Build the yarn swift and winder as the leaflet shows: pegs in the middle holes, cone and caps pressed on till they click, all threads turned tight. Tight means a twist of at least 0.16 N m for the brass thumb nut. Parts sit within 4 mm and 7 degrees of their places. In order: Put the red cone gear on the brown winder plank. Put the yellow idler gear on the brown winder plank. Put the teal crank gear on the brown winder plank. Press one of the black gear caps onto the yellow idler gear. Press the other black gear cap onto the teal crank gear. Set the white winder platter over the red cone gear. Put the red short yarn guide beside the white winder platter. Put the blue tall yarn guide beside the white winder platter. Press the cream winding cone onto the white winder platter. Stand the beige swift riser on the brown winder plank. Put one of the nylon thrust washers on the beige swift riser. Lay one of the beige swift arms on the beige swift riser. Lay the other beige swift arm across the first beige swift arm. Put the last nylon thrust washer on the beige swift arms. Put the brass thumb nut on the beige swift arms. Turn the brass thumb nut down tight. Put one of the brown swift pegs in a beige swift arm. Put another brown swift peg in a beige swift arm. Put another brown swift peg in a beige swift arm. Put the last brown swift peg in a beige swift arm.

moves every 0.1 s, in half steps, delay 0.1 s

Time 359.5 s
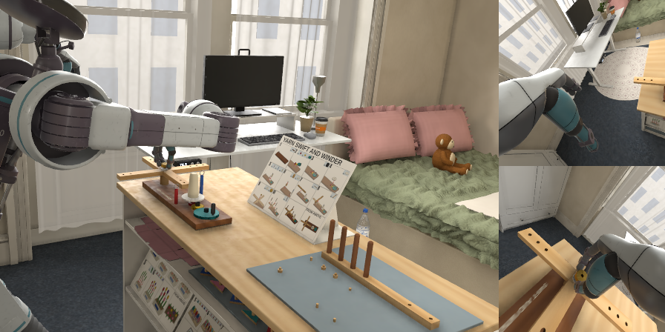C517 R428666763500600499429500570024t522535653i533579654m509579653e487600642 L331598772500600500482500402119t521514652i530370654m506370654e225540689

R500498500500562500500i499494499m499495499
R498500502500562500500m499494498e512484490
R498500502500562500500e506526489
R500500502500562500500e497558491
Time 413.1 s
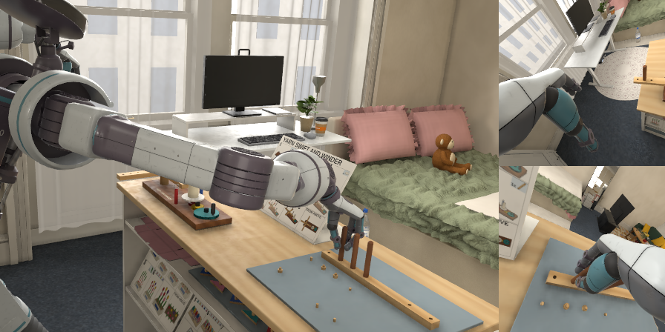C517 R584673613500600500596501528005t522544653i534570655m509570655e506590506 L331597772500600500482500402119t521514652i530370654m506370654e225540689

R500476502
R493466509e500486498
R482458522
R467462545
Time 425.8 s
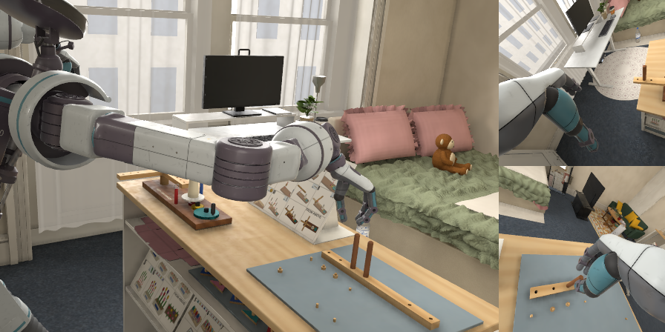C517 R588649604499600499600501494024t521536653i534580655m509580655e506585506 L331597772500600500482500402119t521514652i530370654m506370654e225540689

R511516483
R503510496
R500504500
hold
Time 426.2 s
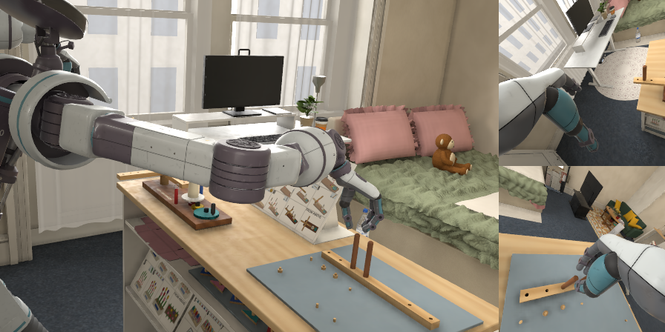C517 R591651601499600500600501493024t521536653i534580655m509580655e505585504 L331597772500600500482500402119t521514652i530370654m506370654e225540689

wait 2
R502502500
R502510502
R502522502
R502540502500498500500
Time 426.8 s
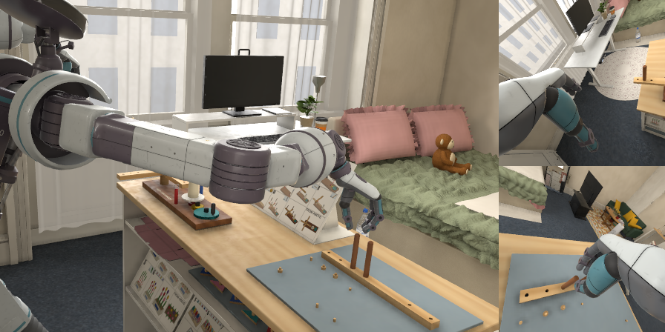C517 R591652601500600500600500493024t521536653i534580655m509580655e505586504 L331597772500600500482500402119t521514652i530370654m506370654e225540689

R504556503
R502568502
R500568502
R500558500
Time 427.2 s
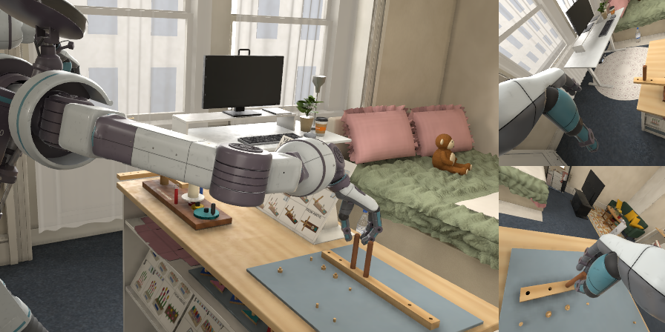C517 R591663601499600500600501494024t521536653i534580655m509580655e505588505 L331597772500600500482500402119t521514652i530370654m506370654e225540689

R500542498
R498522500
R498508500
hold
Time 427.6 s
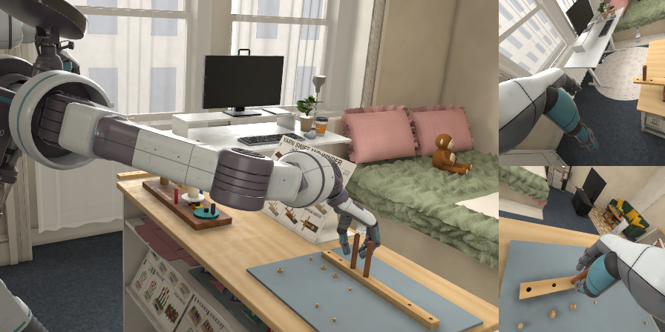C517 R591672601499600500600501494024t521536653i534580655m509580655e506591507 L331597772500600500482500402119t521514652i530370654m506370654e225540689

hold
Rt500503500i500497500m500497500
Rt500506500i500494500m500494500
Ri500494500
Rt500505500i500493500m500494500
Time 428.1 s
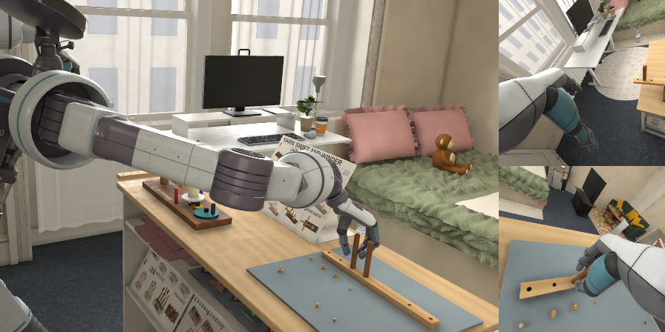C517 R591673601500600500600500494019t521538653i534577655m509577655e506591507 L331597772500600500482500402119t521514652i530370654m506370654e225540689

Rt500504500i500494500m500494500
Rt500504500i500493500m500494500
Rt500499500i500493499m500499499
Rt500504499i500498499m499498499
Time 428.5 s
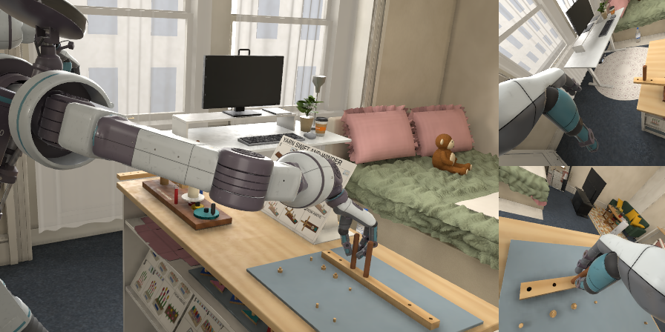C517 R591673601500600500600500494008t521542654i534570655m510571656e506591506 L331597772500600500482500402119t521514652i530370654m506370654e225540689

R500502500t501509497i499498498m499496498
Rt501510497
Ri499497499
Rt501507498m500496498
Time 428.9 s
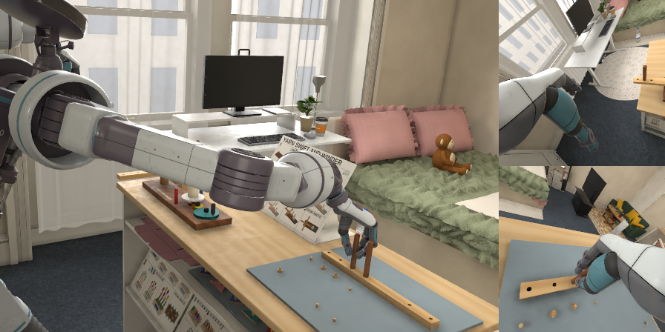C517 R591673601500600500600500494005t521544653i534569655m509571655e506591507 L331597772500600500482500402119t521514652i530370654m506370654e225540689

hold
hold
R500496500
R500490500e502492502
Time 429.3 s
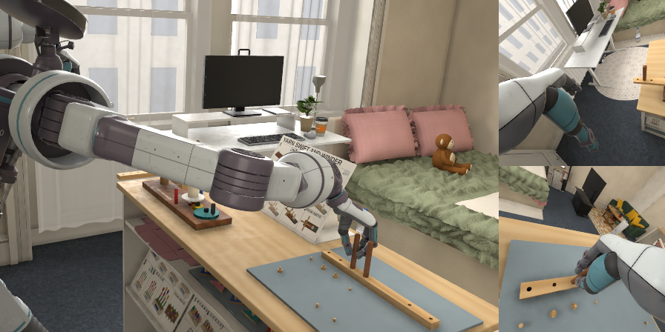C517 R591673601500600500600500494005t522544653i534569655m509570655e506591507 L331597772500600500482500402119t521514652i530370654m506370654e225540689

R498474502e500486498
R493460507
R473458518500498500500
R454458533500496500500
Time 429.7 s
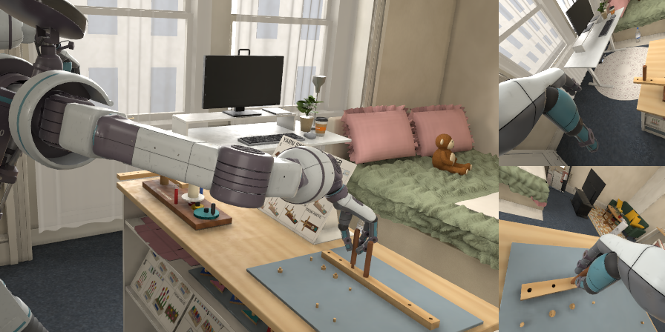C517 R591668602500600500600500494005t522544653i534569655m509570655e506589506 L331598772500600500482500402119t521514652i530370654m506370654e225540689

R432468548500492502500
R419476562500490502500t500508498i499496498
R410480569500490502500t500509497i499495498m500495498
R408482571500492502500t500510497e511496520
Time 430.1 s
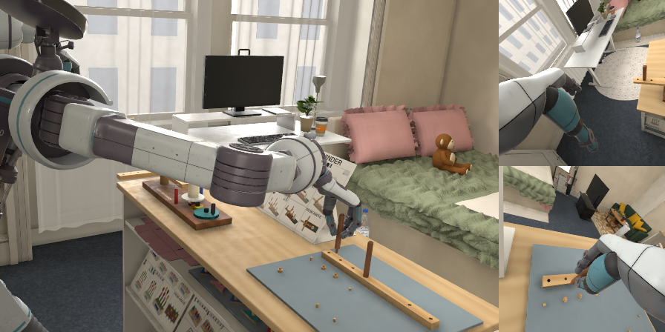C517 R578661611500600500600500499005t522544653i534569655m509570655e506588506 L331597772500600500482500402119t521514652i530370654m506370654e225540689

R408480569500490500500e514496528
R408480569498490500500e517498535
R408482569498490502500e518502537
R408480571500490502500e520502544
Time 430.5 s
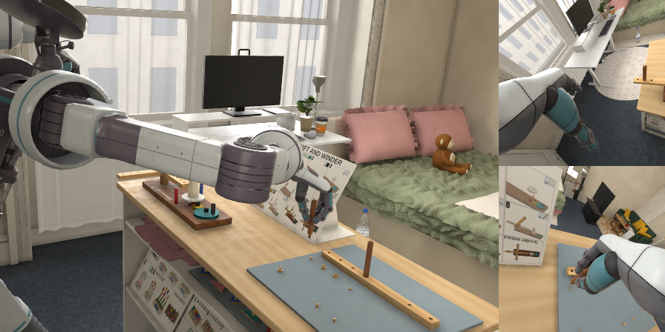C517 R558657625500600500600500506005t522544653i534569654m509570655e508588511 L331597772500600500482500402119t521514652i530370654m506370654e225540689

R408480571500490502500e521504550
R408480571500490502500e522502556
R408482569500490502500
R408480569500490502500t500508498i499496499
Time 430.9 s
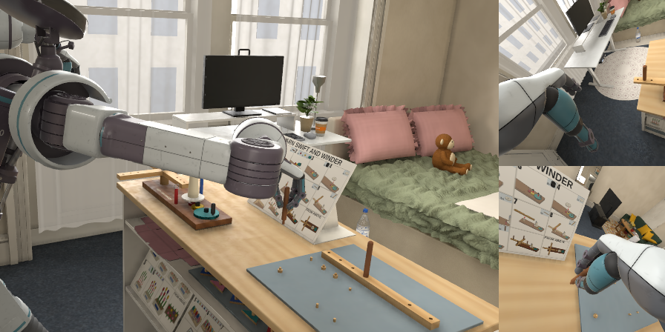C517 R539653640500600500599500513005t522544653i534569654m509570655e512588521 L331597772500600500482500402119t521514652i530370654m506370654e225540689

R408482569500490502500t499507498m499496498
R408482569500490502500t500508498e520500578
R408482569500490502500t500507498e519496584
R408480569500492500500t500508497e516498590
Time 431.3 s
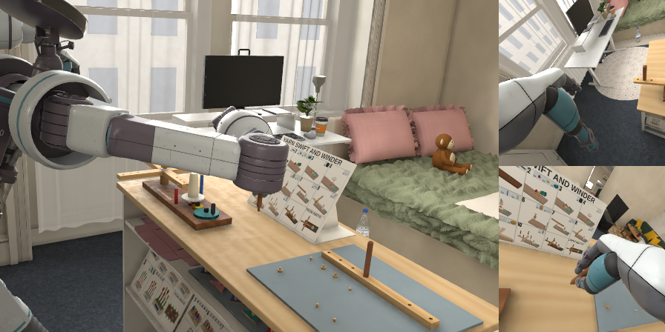C517 R519649654499600500598501520005t521544653i534569655m509570655e516590535 L331597772500600500482500402119t521514652i530370654m506370654e225540689

R406482568500492500500t500507498i499497499e513502595
R408480571500490500500e508500603
R408482569498490502500e506502604
R408480569500490502500e502498604
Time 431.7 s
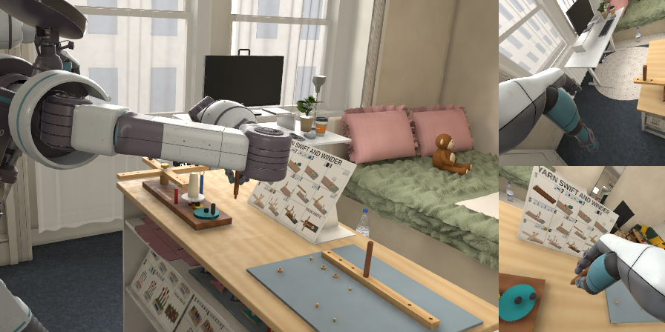C517 R499645668500600500597500526005t521544653i534569655m509570655e519590555 L331597772500600500482500402119t521514652i530370654m506370654e225540689

R408482569500490500500e498498605
R408480569500490500500t500508498i499496499e491490610
R406480570500490502500t500509497i499496498m500495498e487464611
R406480568500490502500t500510497i499495498e481438610
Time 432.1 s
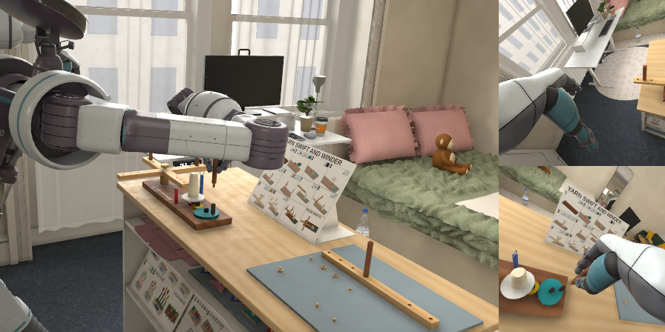C517 R480640683500600500594500533005t521544653i534569655m509570655e518589578 L331597772500600500482500402119t521514652i530370654m506370654e225540689

R408480569500490500500e475428609
R408486569500490500500e467426608
R408496569500490502500e461450605
R408500569500490502500e456480602
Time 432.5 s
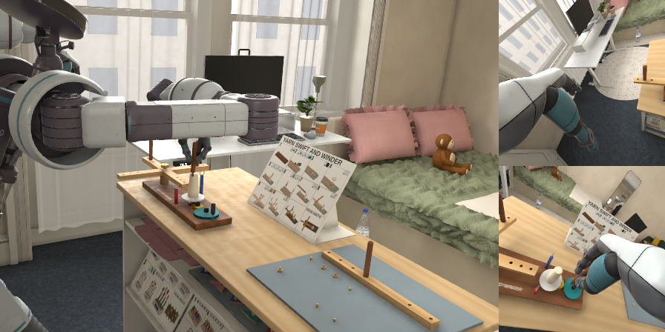C517 R460637697499600499592501540004t521544653i534568654m509570655e513575602 L331598772500600500482500402119t521514652i530370654m506370654e225540689

R409512567500490500500e454506600
R408516569502490500500e448512599
R408522569502490500500e445516595
R408518569502490500500e442512588
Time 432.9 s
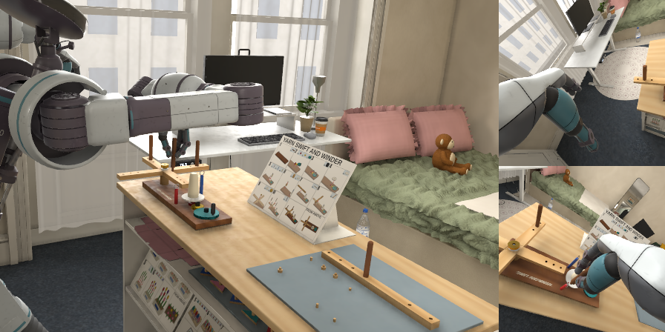C517 R441639711499600499589501546004t521544653i534568654m509570655e503573623 L331598772500600500482500402119t521514652i530370654m506370654e225540689

R407520566502490500500e436514587
R407520566502490500500e435516581
R411520565502490500500e431516576
R415518564502490500500e433512568
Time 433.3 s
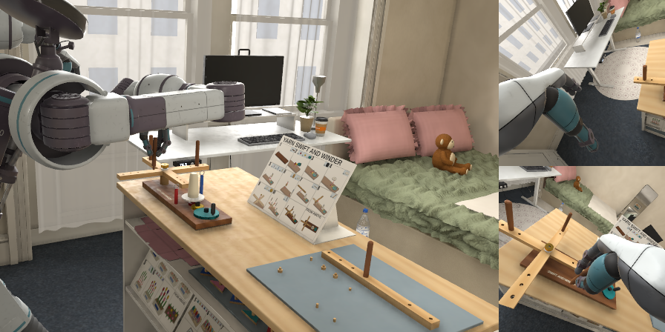C517 R421643726499600499585501552004t521544653i534568654m509570655e489576642 L331597772500600500482500402119t521514652i530370654m506370654e225540689

R422520557500492502500e436514561
R431516550502492502500e444530550
R447512538502494500500e458532536
R463512529502496500500
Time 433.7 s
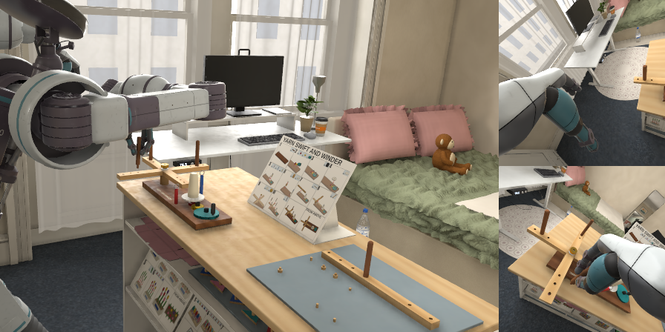C517 R404647738499600499582502557004t521544653i534568654m509570655e475580655 L331597772500600500482500402119t521514652i530370654m506370654e225540689

R477512519t499508498i499496499
R486516510502498500500t499506498i499497499m500496498
R493518503
R498516502
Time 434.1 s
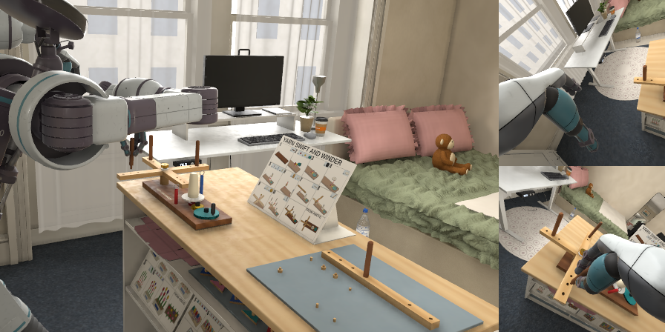C517 R398650742499600499581501559005t521544653i534568655m509570655e470584659 L331597772500600500482500402119t521514652i530370654m506370654e225540689

R500510500
hold
hold
hold
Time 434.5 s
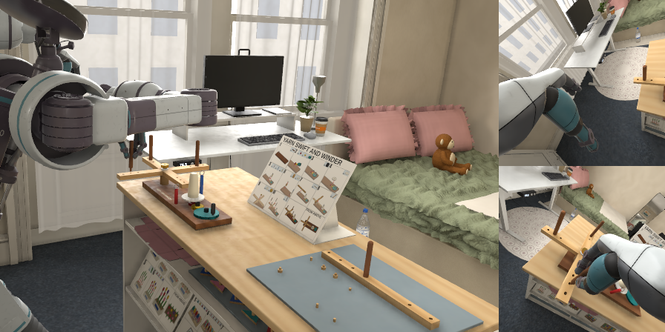C517 R398652742499600499581501559005t521544653i534568654m509570654e469585660 L331597772500600500482500402119t521514652i530370654m506370654e225540689

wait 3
R500502500
R500504502
R499506504
R499506504
R500506502
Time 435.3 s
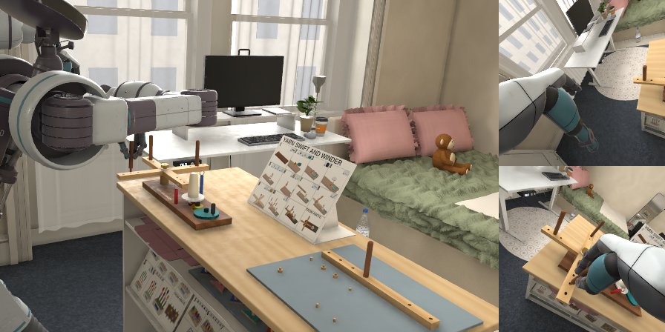C517 R398652743499600499581501559005t521544653i534568654m509570654e469585660 L331597772500600500482500402119t521514652i530370654m506370654e225540689

R500506500
R500508500
R500510500e500516498
R498510500e498528498
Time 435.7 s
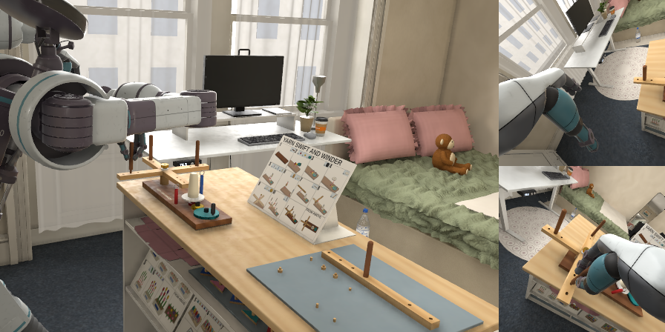C517 R398654743499600499581501559005t521544653i534568654m509570654e469586660 L331597772500600500482500402119t521514652i530370654m506370654e225540689

R500510500e501532496
R500510500e498530498
R500510500e500518498
R500510500e500506500
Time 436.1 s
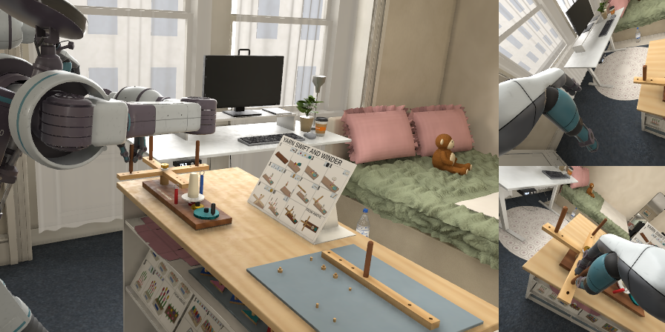C517 R398656743499600499581501559005t521544653i534568654m509570654e469592659 L331597772500600500482500402119t521514652i530370654m506370654e225540689

R500512500
hold
hold
R500502500
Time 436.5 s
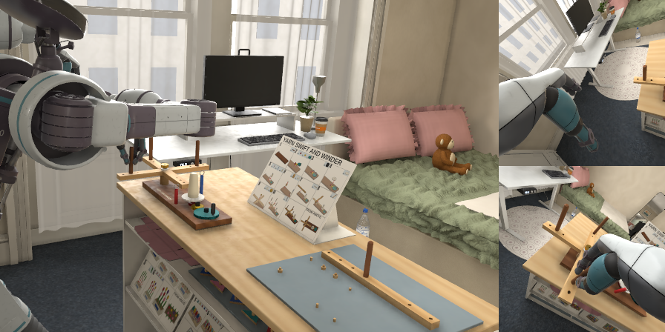C517 R398658743499600499581501559005t521544653i534568654m509570654e469594659 L331597772500600500482500402119t521514652i530370654m506370654e225540689

hold
hold
Ri499498499m500497499
Rt500503500i500499500m500499500
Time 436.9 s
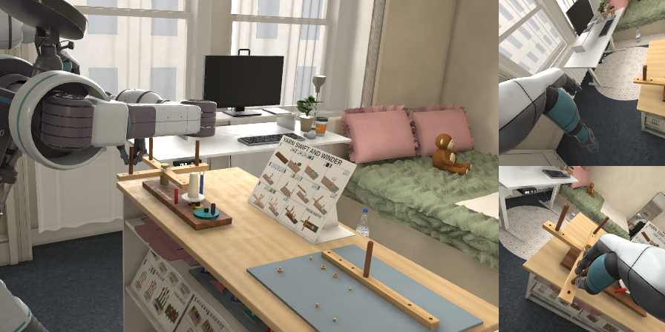C517 R398658743499600500581501559005t521544653i534568654m509570654e469594659 L331597772500600500482500402119t521514652i530370654m506370654e225540689

Rt500499500i501500500m500501500
Ri500501500
Rt500499500
Rt500499500i499501500m500501500
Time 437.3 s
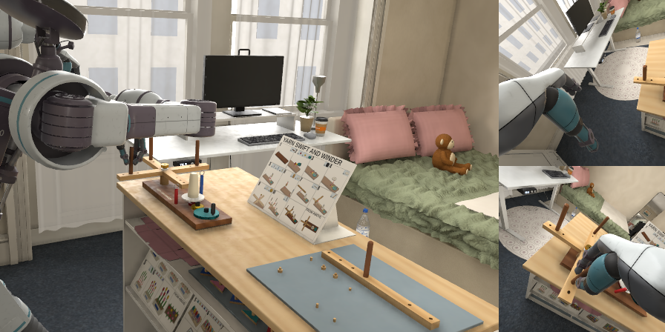C517 R398658743499600499581501559008t521542653i534569655m509572655e469594659 L331597772500600500482500402119t521514652i530370654m506370654e225540689

Rt500499500i500501500m500502500
Rt500499500i500501500
hold
hold
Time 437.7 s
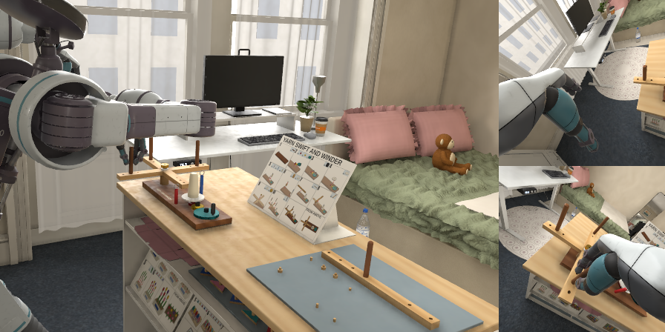C517 R398658743499600500581501559010t521541653i534571655m509573655e469594659 L331597772500600500482500402119t521514652i530370654m506370654e225540689

R500490500t500498500i500505500m500502500
R500476500m500503500
R500452500t501499500i500505500
R500434498i500502500e504464501
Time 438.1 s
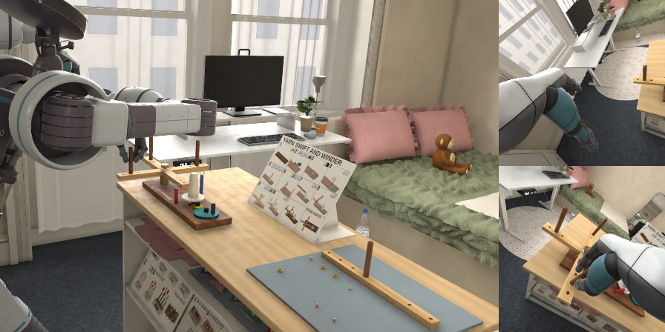C517 R398655743499600500581501559015t520539653i534575655m509576655e469593659 L331597772500600500482500402119t521514652i530370654m506370654e225540689

R507424493t501497500i500504500m500504500e509454497
R516428488500502500500t500496500i500504500e516434490
R539450472500506500500e532424477
R560470455500508500500e549414459
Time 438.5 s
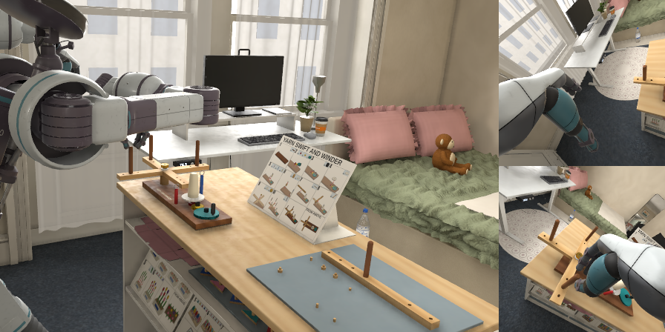C517 R400640741499600500581501558022t521537653i534579655m509580655e471583658 L331597772500600500482500402119t521514652i530370654m506370654e225540689

R578492439498510500500e564444443
R590496431498510500500e571476432
R594504428498512502500e575498425
R594506428498512502500e571502420
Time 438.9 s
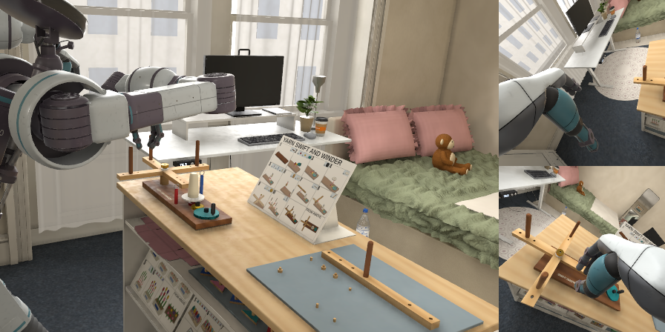C517 R417638728499600500585501553024t521536653i534580655m509580655e483571647 L331597772500600500482500402119t521514652i530370654m506370654e225540689

R592504429498512500500e565492419
R592506429498512500500e558462416
R592508429498512500500e554460413
R592502429498512500500e553474407
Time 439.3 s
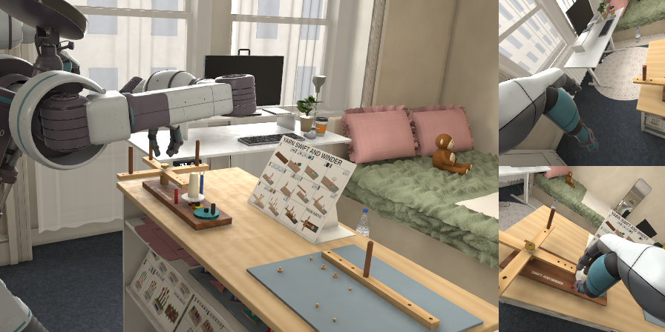C517 R436639714499600500589501545024t521536653i534580655m509580655e498569630 L331597772500600500482500402119t521514652i530370654m506370654e225540689

R592508427498512500500e551498405
R594502430498512500500e548500400
R592506429498512500500e542504401
R592506429498512500500e538502397
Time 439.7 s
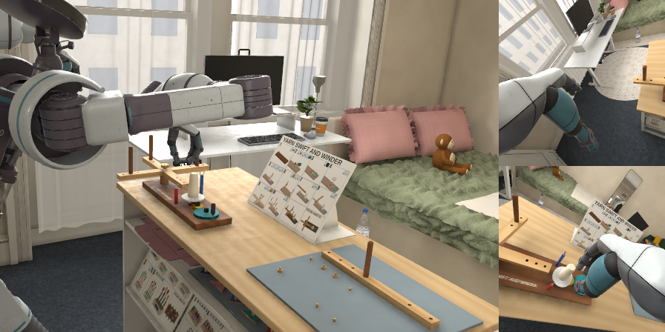C517 R456640699498600500593502537024t521536653i534580655m509580655e509566609 L331597772500600500482500402119t521514652i530370654m506370654e225540689

R592504429500512498500e533502394
R590506427500512498500e527504393
R592504429498512500500e523504390
R592506429498512500500e517506393
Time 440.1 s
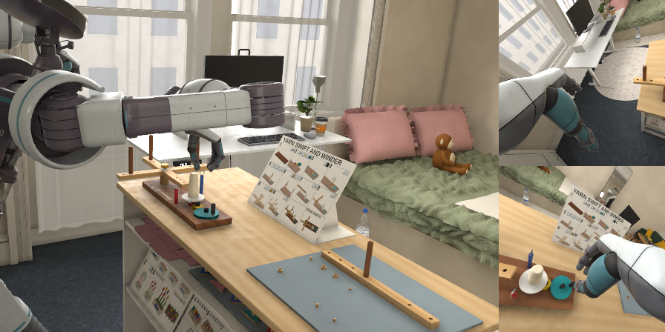C517 R475641684499600500596501529024t521536653i534580655m509580655e516567587 L331597772500600500482500402119t521514652i530370654m506370654e225540689

R592506429498512500500e513506391
R592506429500512500500e507508390
R592506429500512500500e500506395
R592502427500512498500e496508396
